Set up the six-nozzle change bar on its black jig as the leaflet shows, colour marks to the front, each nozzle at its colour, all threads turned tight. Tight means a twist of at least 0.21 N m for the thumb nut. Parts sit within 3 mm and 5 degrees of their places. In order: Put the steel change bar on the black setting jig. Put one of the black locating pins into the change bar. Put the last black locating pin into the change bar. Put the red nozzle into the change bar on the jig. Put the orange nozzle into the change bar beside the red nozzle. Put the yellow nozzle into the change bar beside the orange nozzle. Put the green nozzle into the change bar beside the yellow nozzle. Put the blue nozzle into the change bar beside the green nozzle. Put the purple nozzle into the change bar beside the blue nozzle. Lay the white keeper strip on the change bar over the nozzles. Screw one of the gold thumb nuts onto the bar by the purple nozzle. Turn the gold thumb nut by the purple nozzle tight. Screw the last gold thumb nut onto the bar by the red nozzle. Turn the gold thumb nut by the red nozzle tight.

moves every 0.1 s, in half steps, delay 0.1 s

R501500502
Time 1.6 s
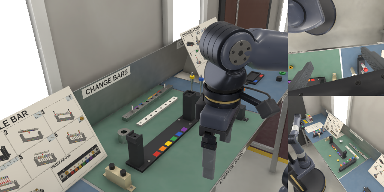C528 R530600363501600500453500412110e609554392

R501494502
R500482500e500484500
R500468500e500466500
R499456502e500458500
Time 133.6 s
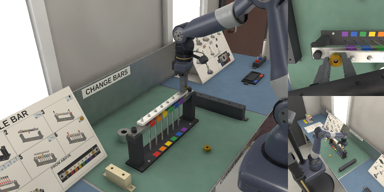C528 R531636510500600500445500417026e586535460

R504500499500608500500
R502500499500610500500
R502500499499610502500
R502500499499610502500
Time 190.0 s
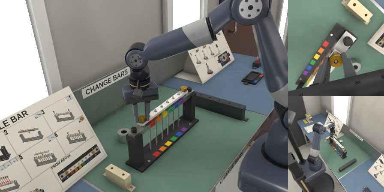C528 R490637458500600500403500476027e565541446

hold
hold
hold
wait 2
R504486501
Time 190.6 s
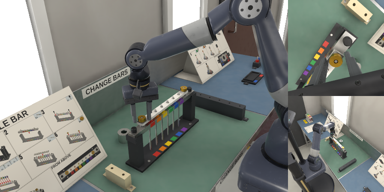C528 R490637458500600500403500476040e565541446

R506468500500500500504
R520448497
R537436496500500500516
R554436493
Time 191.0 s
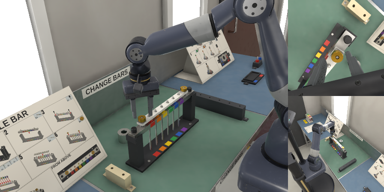C528 R492628457500600500403500476048e572537445

R567444491500500500518
R572452488
R572458490
R559466492
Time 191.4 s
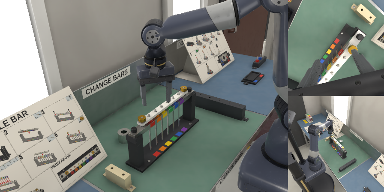C528 R506617455499600500403499476070e589531442

R541476496
R526486497
R513492500
R506496500
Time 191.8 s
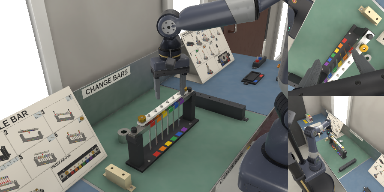C528 R514612454499600500403499476070e595530441

hold
hold
hold
hold
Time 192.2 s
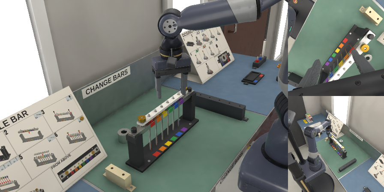C528 R515612454500600500403500476070e595530441

hold
hold
hold
hold
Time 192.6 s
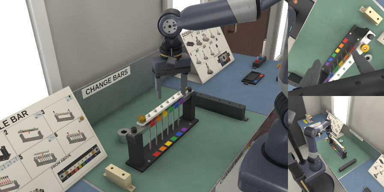C528 R515612454500600500403500476070e595530441

done
